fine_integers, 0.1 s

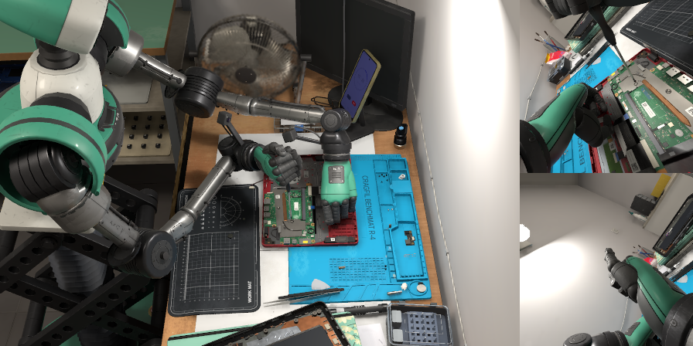R 514 -19 226, 93 -5 35, -11 -98 15, 0, tips 54 100 77, 23 46 56, 5 45 53, -12 42 46, -29 40 43. L 555 -10 10, 0 1 -100, 6 100 1, 1, tips 18 -35 106, 18 -59 108, 7 -43 74, -10 -40 65, -21 -39 59. Base. Camera 439 -1183 1246, -2 73 -68, 100 -3 -6
51385,-1915,22579,16876,880,24313,0,5374,9972,7749,2341,4646,5634,544,4467,5283,-1232,4198,4632,-2871,4048,4349,55512,-1012,1026,-932,-31356,-184,64,1786,-3545,10612,1824,-5868,10809,652,-4350,7422,-972,-3979,6550,-2125,-3904,5915,0,0,0

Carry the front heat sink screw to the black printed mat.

51519,-1824,22392,16985,1148,24535,0,5461,9962,7734,2279,4825,5533,535,4694,5172,-1253,4348,4540,-2909,4166,4354,55498,-902,395,-902,-31319,-311,256,1785,-3538,10612,1725,-6311,11066,646,-4387,7479,-974,-3978,6557,-2072,-3835,5862,-18,-5,0
